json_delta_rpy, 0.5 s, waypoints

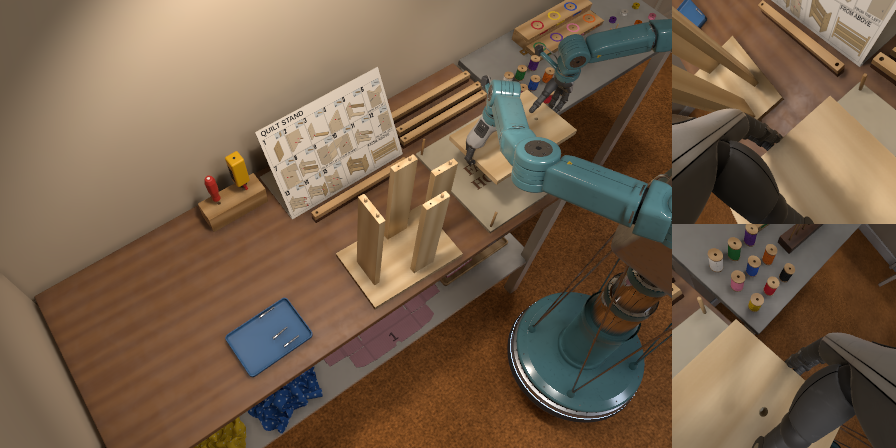R 513 -109 1037, 7 53 -85, -12 -84 -53, 96, tips 16 -12 123, 21 105 124, 4 106 125. L 543 107 1039, -6 -52 -85, -11 -84 53, 96, tips 15 12 123, 21 -108 123, 4 -108 125. Base. Camera 27 1111 2397, 39 -33 -86, -68 -74 -2

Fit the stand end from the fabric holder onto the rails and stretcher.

{"right": {"position": {"x": -0.2, "y": 16.2, "z": 120.7}, "rotation": {"roll": 2.7, "pitch": -0.5, "yaw": 0.5}, "grip": 0.92, "thumb": {"thumb_x": -0.4, "thumb_y": 0.3, "thumb_z": 0.5}, "index": {"index_x": -0.7, "index_y": -19.0, "index_z": 4.3}, "middle": {"middle_x": 0.6, "middle_y": -24.0, "middle_z": 1.7}}, "left": {"position": {"x": -3.1, "y": -17.0, "z": 119.7}, "rotation": {"roll": -2.7, "pitch": 0.2, "yaw": -0.4}, "grip": 0.94, "thumb": {"thumb_x": 0.1, "thumb_y": 0.1, "thumb_z": 0.0}, "index": {"index_x": 0.2, "index_y": 1.1, "index_z": 0.0}, "middle": {"middle_x": 1.2, "middle_y": 36.2, "middle_z": -0.9}}, "base": {"forward": 0.0, "left": 0.1, "turn_left": 0.0}}
